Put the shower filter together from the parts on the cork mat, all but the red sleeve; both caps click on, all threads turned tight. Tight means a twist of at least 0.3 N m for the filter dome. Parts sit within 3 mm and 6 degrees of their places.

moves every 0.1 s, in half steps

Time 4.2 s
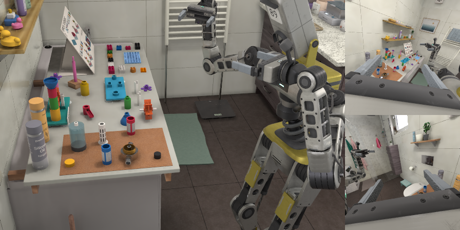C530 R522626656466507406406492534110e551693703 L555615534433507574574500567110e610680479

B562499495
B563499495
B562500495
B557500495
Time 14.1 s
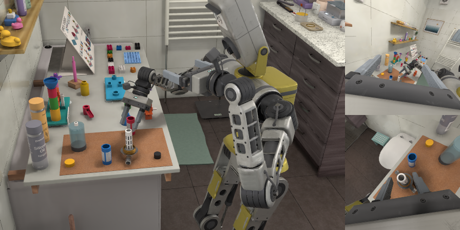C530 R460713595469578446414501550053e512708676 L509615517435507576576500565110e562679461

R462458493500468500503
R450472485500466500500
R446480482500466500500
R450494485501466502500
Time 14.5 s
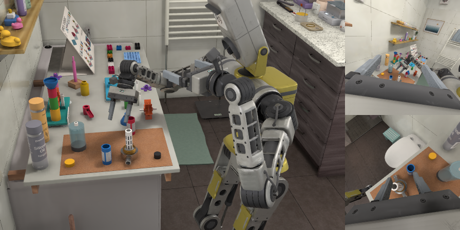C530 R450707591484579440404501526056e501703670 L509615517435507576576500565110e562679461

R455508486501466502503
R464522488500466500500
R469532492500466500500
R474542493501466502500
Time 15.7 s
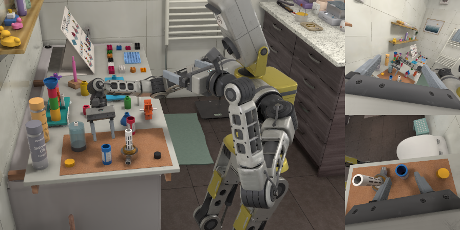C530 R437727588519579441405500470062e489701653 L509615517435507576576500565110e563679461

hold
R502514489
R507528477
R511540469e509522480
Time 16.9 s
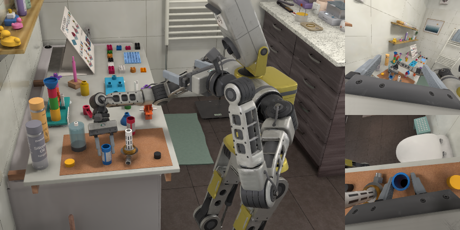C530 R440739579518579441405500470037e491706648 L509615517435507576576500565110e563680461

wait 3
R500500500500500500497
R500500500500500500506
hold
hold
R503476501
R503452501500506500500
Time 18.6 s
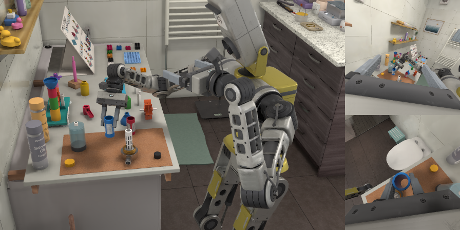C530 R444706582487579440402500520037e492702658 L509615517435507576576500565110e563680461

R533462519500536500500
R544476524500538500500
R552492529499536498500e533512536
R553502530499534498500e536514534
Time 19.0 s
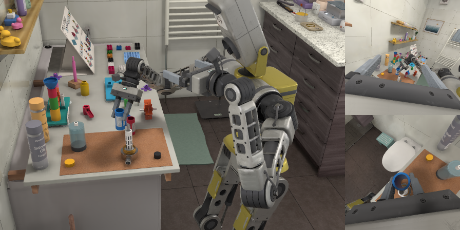C530 R454702587471578445411500546037e497703666 L509615517435507576576500565110e562680461

R544510524500528500500
R530512517500520500500
R514508507502510499500
R504502502
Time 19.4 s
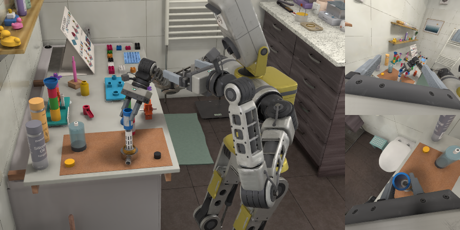C530 R460703590464579450418499557037e502704670 L509615517435507576576500565110e563680461

hold
hold
R500508500497500499500
R500518500
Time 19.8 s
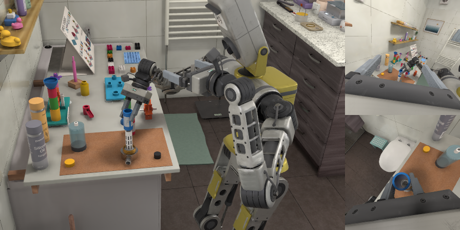C530 R460705590465579449418500557037e503705670 L509615517435507576576500565110e563680461

R501518502
R500514500
R500514500
R500514500
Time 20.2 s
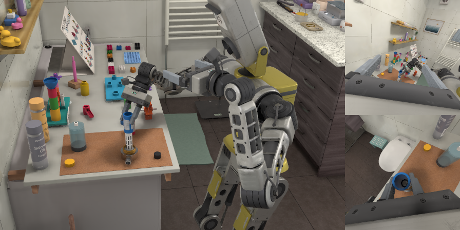C530 R460708590465579449418500557037e505706672 L509615517435507576576500565110e563680461

hold
hold
hold
R500516500
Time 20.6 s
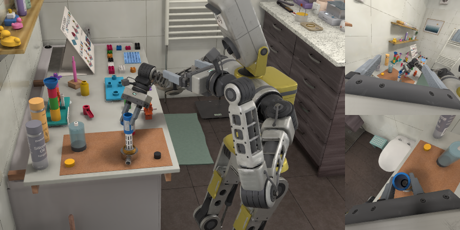C530 R460709590465578449418500557037e506706672 L509615517435507576576500565110e563680461

R502532499
R502544499
R500550500
R500552500
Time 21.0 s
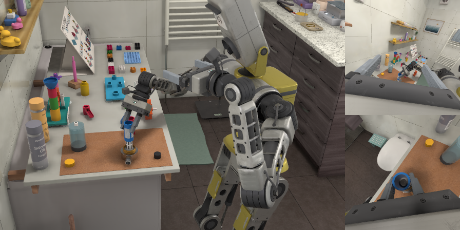C530 R460719590465579449418500557037e511709673 L509615517435507576576500565110e563680461

R500552500
R500546500
R500538500
R500528500
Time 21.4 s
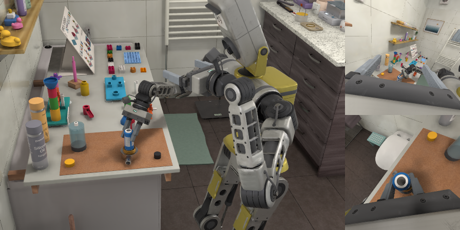C530 R460728590465579449418500557037e516711674 L509615517435507576576500565110e563680461

R500518500
R500510500
hold
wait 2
R500502500500500500526
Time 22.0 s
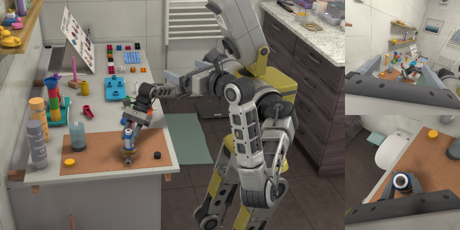C530 R460730590465578449418500557037e517712675 L509615517435507576576500565110e563680461

hold
hold
hold
R503490505
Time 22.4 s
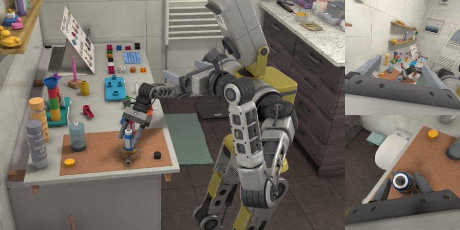C530 R460730590465578449418500557063e517712675 L509615517435507576576500565110e563680461

R510472515e502492511
R512446523500502500500
R505420526500506500500
R477420512500512500500
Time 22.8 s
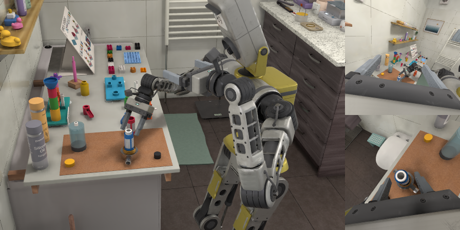C530 R461719595463578450419500559063e515708678 L509615517435507576576500565110e562680461

R440446491498520501500
R413484475498524501500
R405520471498524501500
R406546472499522503500
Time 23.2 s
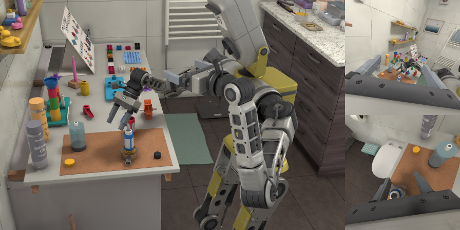C530 R445714591455578456430500571063e503708667 L509615517435507576576500565110e562680461

R410558474499522503500
R412562473499522503500
R413564472499520503500
R414564474498520504503
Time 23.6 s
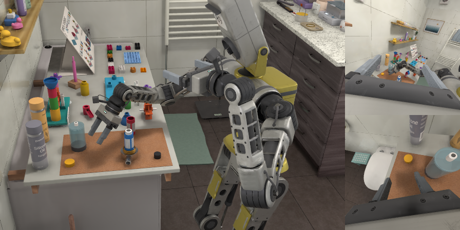C530 R425727585448577463442500582063e499712655 L509615517435507576576500565110e562679461

R416564476498520504500
R427556478498518501500e485508436
R443544482498514501500
R465528489499508503500
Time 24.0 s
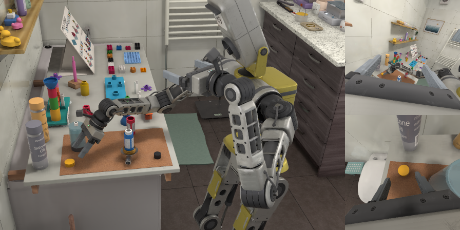C530 R409738580443576469453501588066e495713642 L509615517435507575576500565110e562680461

R486514497501504502500
hold
hold
hold
hold
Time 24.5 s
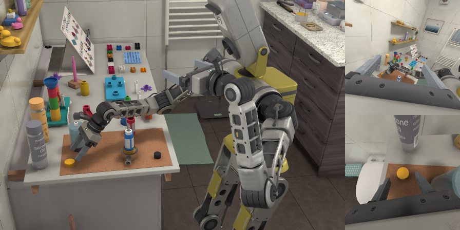C530 R408740579442576470455500589066e495713640 L509615517435507576576500565110e562680461

R492510498
R484520494
R478530488
R475534487
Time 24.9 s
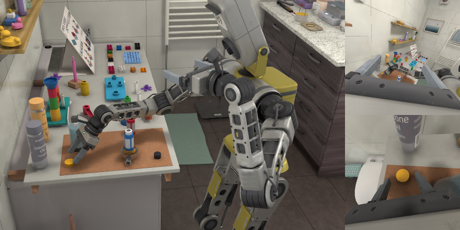C530 R405744578442576470455500589066e494712637 L509615517435507576576500565110e562680461

R477528491
R486518493
R492510495
hold
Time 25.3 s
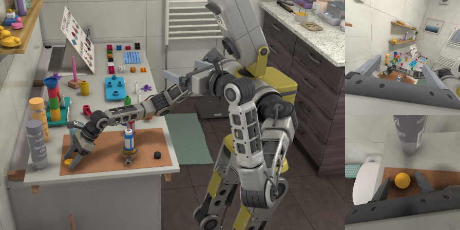C530 R401749576442576470455500589066e492711633 L509615517435507576576500565110e562680461

hold
R500498500500500500465
hold
hold
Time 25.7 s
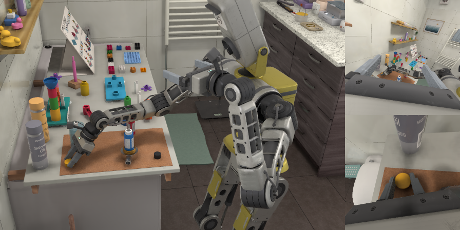C530 R401748576442576470455500589038e492711633 L509615517435507576576500565110e562680461

hold
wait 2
R504482502501500502490
R511460502501498502500e492488529
R533444507500492500500
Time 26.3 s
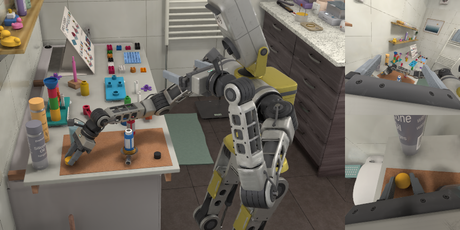C530 R402744576441575470454499589038e492710636 L509615517435507576576500565110e562680461

R555438515499486498500
R571438519499482498500
R577436520500480500500
R578438519502480499500
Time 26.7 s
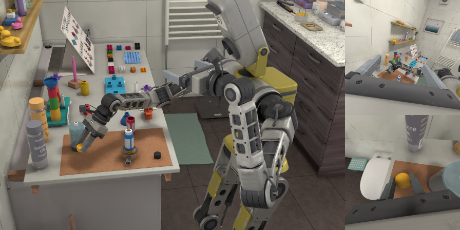C530 R416730580445575463444500583038e495710650 L509615517435507576576500565110e562680461

R578438519501480497500
R580440520499480498500
R582442521500480500500
R587448520500478500500
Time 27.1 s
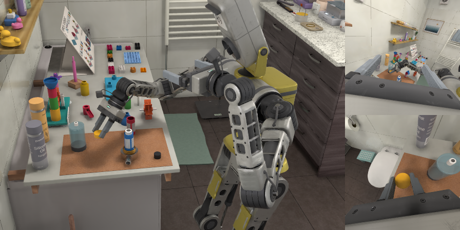C530 R434717585451575456433499574038e498706662 L509615517435507576576500565110e562680461

R589458521499478498500
R593478523501478497500
R592496524502478499500e544488557
R573508517500482500500
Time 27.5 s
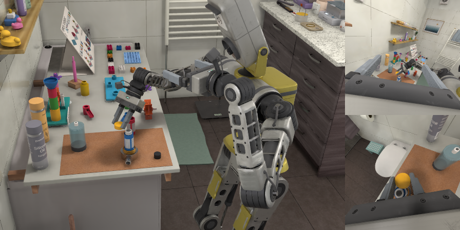C530 R454712590459576449421499562038e505702675 L509615517435507576576500565110e562680461

R548514512500488500500
R523510507
R507504503499498498500
hold
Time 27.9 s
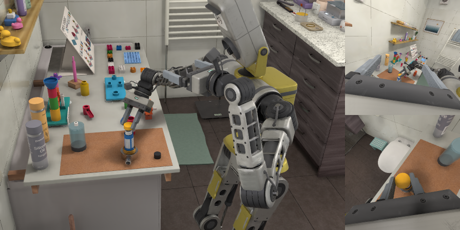C530 R461713591462576447418500557038e510701680 L509615517435507576576500565110e562680461

R500500500
R500500500498500501500
R501506502488500510500
R503510505478500517500
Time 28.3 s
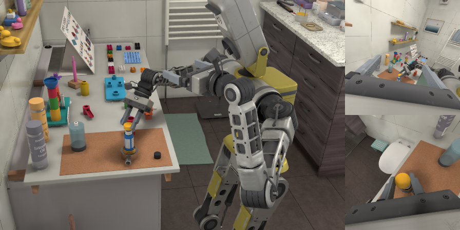C530 R460714591461573444418500557038e513702682 L509615517435507576576500565110e562680461

R503510505478500517500
R501508502484500512500
R498506497490500506500
R497502495
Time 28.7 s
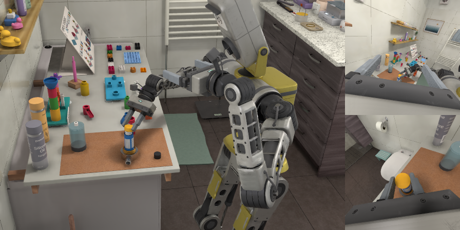C530 R461716592454561435418500557038e523704686 L509615517435507576576500565110e562680461

R497502495
R497502495502500499500
R497504495505500497500
R497506495510500494500
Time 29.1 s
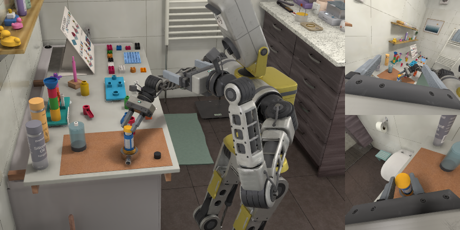C530 R460716591455562436418500557038e521705684 L509615517435507576576500565110e562680461

R498510497517500486500
R499510498524500482500
R497506499517500489500
hold
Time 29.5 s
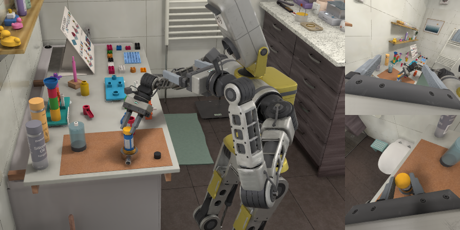C530 R460718590461574445418500557038e512703680 L509615517435507576576500565110e562680461

hold
R500498500500500500500
hold
hold
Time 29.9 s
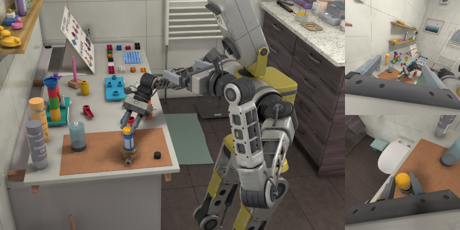C530 R460718590461574445418500557038e512703680 L509615517435507576576500565110e562680461

R504508502502500499500
R506516506505500497500
R504520507504500495500
R503528505504500495500
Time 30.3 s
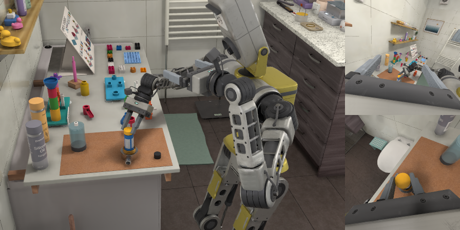C530 R460719591462575446418500557038e512703680 L509615517435507576576500565110e562680461

R505536504504500495500
R505544504506500494500
R505546504
R505546504506500491500
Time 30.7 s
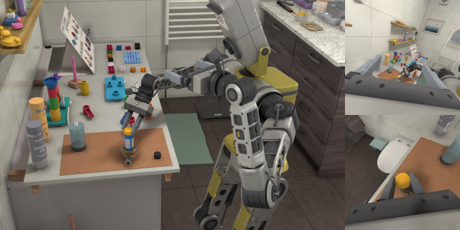C530 R461719591461575446418499557038e513703681 L510615517435507576576500565110e563680461

hold
hold
R502536503505500492500 L483520511497504499500
R501526502504500495500 L469542522495506496493
R500516500 L457562532492510495500
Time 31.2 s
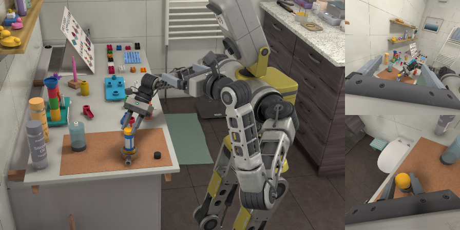C530 R461719591461575446418499557038e513703681 L507620519437509577577500563103e562682462

R499508498502500496500 L452578540491514496496
R499504498 L453588545488514496500
R499502498500500500527 L456592547488514496495
L462592548491514496500
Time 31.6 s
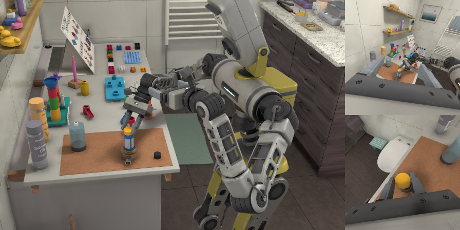C530 R460719591462576446418500557057e512703680 L496638528446517582584503555094e558691467

R498496501500498500509 L466594550491514496496
R499480510503494501500 L470596550488514496500
R496464519507488503503 L472596549488514496495e492538531
R476464522515470505500 L474596548490514495500e491538534
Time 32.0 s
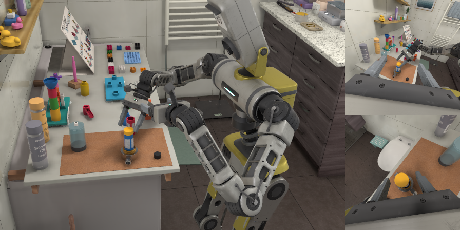C530 R460715593464576446415498553069e511700682 L489659539456525586589505545085e557700474

R451474520522454505503 L474598548490514495496e493534533
R437484517527446504500 L470598545488514496500
R435492513528444506503 L470598543488514496495
R432494513526444507500 L470598543488514496500
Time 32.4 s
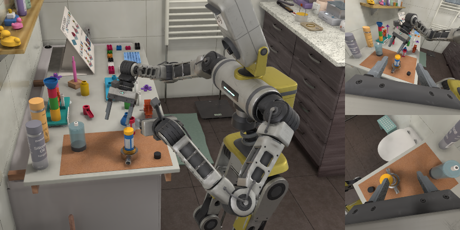C530 R447711597481585451402488516075e499694676 L483681550466534588594505534076e554707481

R432494513526446507503 L468598542488514496495
R433496514526446507500 L465598539490514495500
R431498515529446508503 L466598536490514495495
R431500515529446508500 L466598536487514494500
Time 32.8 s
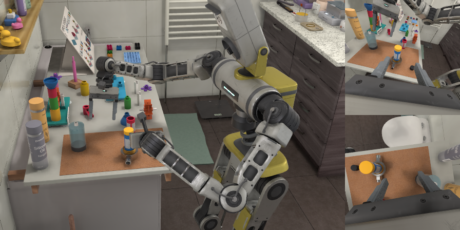C530 R433710600495593464405484472081e486688662 L476702559478542588597504523066e550710488

R431502515526446507503 L465598534487514494495
R433508517526446507500 L464596533488514496500
R431512518527446509503 L464598533488516496496
R431518515527446509500 L464598533488516496500
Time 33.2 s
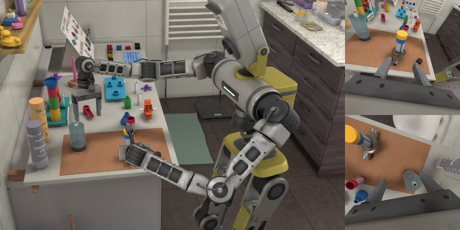C530 R418711603502599483426490434087e477678647 L468724566490551586599502511057e541709498

R434522516526448507500 L465594530488514496497
R447522513521458508500 L472576523489510498500
R462518510516470506500 L481554515492506498500
R480510506508484505500 L490530506
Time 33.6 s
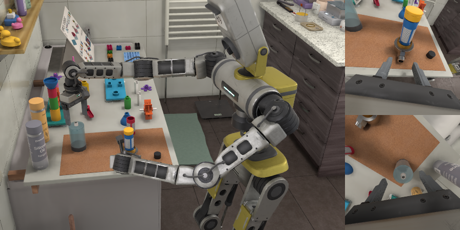C530 R407715606501600499451500413087e474669631 L462741572499557582600499501054e533705510

R492504503504496502503
hold
R500502500500500500500 L499500498500500500500
hold
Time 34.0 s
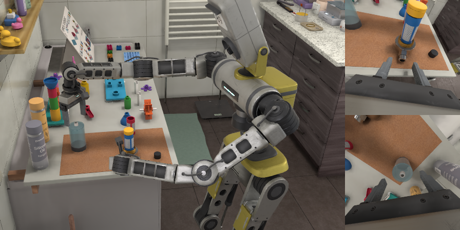C530 R406716606500600501453501412090e473669630 L462742572499557582600500501054e532704511

hold
hold
R501514497 L500506512
R501530497498500501500 L501512523
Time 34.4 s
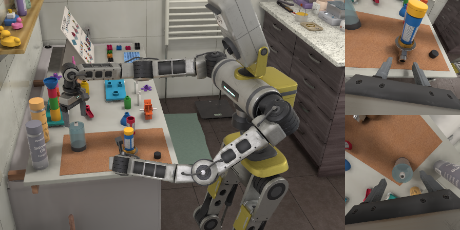C530 R406718606500600500453500412090e474669630 L462743573499557582600499501054e532704511

R500542500 L503520534
R499546503 L502524537498500501500
R500540500 L501522531
R499528498 L500514522
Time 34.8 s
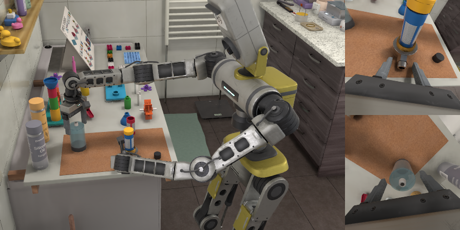C530 R406727606500600500453500412090e474674630 L462747580499558582600500501054e531705516

R500514500 L499508510
R500504500
R500500500
R500500500500498500468 L500500500500500500468
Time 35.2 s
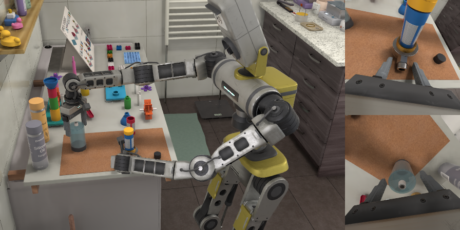C530 R406728606499600500453500412090e474674630 L462748581499558582600500501054e531705518

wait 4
R500500500500500500492
hold
hold
R503478498500498500500
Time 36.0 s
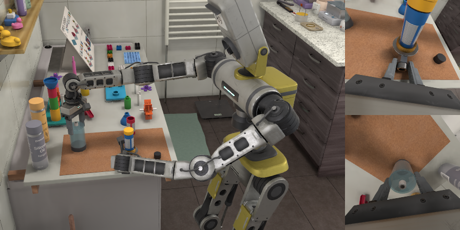C530 R406728606500600500453500412063e474674630 L462748581499558582600500501030e531705518

R509454496500492500500
R531438492500476500500
R553436487499460498500e508512557
R567434486499448498500
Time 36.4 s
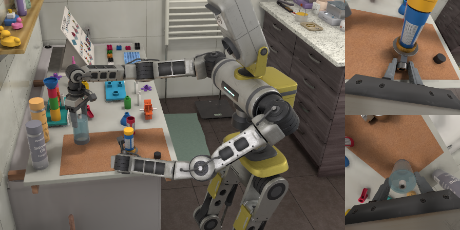C530 R412716604499600500469499405063e475674639 L462748581499558582600500501030e531705518

R572432482500442500500e507492552
R577432479500440500500e505466552
R580432480499440498500e505450549
R578434481501440497500e507444541
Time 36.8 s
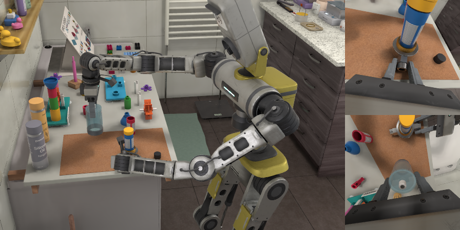C530 R429702600499600499513500401063e477669651 L462748581499558582600500501030e531705518

R578438481501438497500e506444532
R580446480499438498500e510448527
R580458480499440498500e511446524
R580476480499440498500e511452521
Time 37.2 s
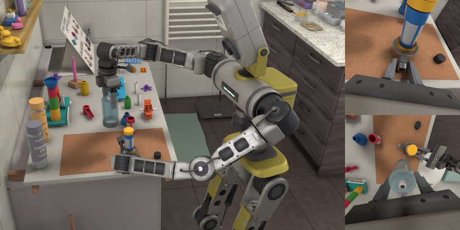C530 R446690596500600500556500417063e479657657 L462748581499558582600500501030e531706518

R580492480499440498500e510474520
R567506483500450500500e506494513
R548514486500464500500e503504508
R528512492499480498500
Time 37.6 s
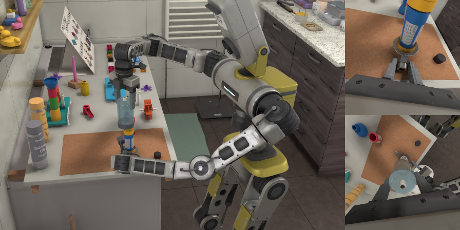C530 R460691593500600499582500443063e480654660 L462748581499558582600500501030e531705518

hold
hold
hold
R499512498
